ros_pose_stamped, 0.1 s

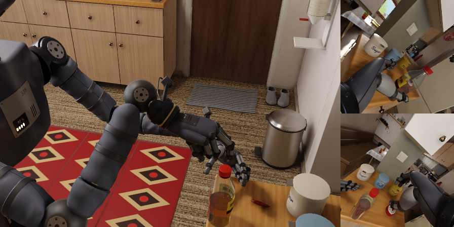R 658 -47 1178, 37 -1 -93, 93 -8 37, 48, tips 15 15 124, 24 78 125, 6 78 125, -10 40 66, -21 39 59. L 688 75 1007, 0 -100 -7, -100 0 0, 94, tips 15 7 124, 21 -102 125, 4 -101 125, -13 -102 122, -28 -101 104. Camera 703 -639 1714, -20 79 -58, 97 25 0
right_pose: {position: {x: 0.6578, y: -0.0469, z: 1.1784}, orientation: {x: 0.723, y: 0.665, z: 0.135, w: 0.132}}
right_gripper: {position: 0.0480}
right_thumb: {thumb_x: 0.0152, thumb_y: 0.0152, thumb_z: 0.1242}
right_index: {index_x: 0.0238, index_y: 0.0782, index_z: 0.1252}
right_middle: {middle_x: 0.0065, middle_y: 0.0783, middle_z: 0.1251}
right_ring: {ring_x: -0.0099, ring_y: 0.0402, ring_z: 0.0665}
right_little: {little_x: -0.0214, little_y: 0.0393, little_z: 0.0593}
left_pose: {position: {x: 0.6884, y: 0.0748, z: 1.0068}, orientation: {x: 0.517, y: -0.518, z: 0.481, w: 0.483}}
left_gripper: {position: 0.0936}
left_thumb: {thumb_x: 0.0151, thumb_y: 0.0074, thumb_z: 0.1241}
left_index: {index_x: 0.0211, index_y: -0.1016, index_z: 0.1252}
left_middle: {middle_x: 0.0040, middle_y: -0.1010, middle_z: 0.1253}
left_ring: {ring_x: -0.0125, ring_y: -0.1019, ring_z: 0.1216}
left_little: {little_x: -0.0282, little_y: -0.1013, little_z: 0.1040}

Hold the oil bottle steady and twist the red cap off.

right_pose: {position: {x: 0.6705, y: -0.0280, z: 1.1684}, orientation: {x: 0.809, y: 0.575, z: 0.086, w: 0.081}}
right_gripper: {position: 0.0484}
right_thumb: {thumb_x: 0.0153, thumb_y: 0.0148, thumb_z: 0.1240}
right_index: {index_x: 0.0238, index_y: 0.0786, index_z: 0.1249}
right_middle: {middle_x: 0.0065, middle_y: 0.0789, middle_z: 0.1249}
right_little: {little_x: -0.0212, little_y: 0.0392, little_z: 0.0591}
left_pose: {position: {x: 0.6882, y: 0.0750, z: 1.0070}, orientation: {x: 0.517, y: -0.518, z: 0.481, w: 0.483}}
left_thumb: {thumb_x: 0.0152, thumb_y: 0.0076, thumb_z: 0.1241}
left_index: {index_x: 0.0211, index_y: -0.1016, index_z: 0.1251}
left_middle: {middle_x: 0.0040, middle_y: -0.1011, middle_z: 0.1253}
left_ring: {ring_x: -0.0126, ring_y: -0.1019, ring_z: 0.1215}
left_little: {little_x: -0.0281, little_y: -0.1014, little_z: 0.1042}
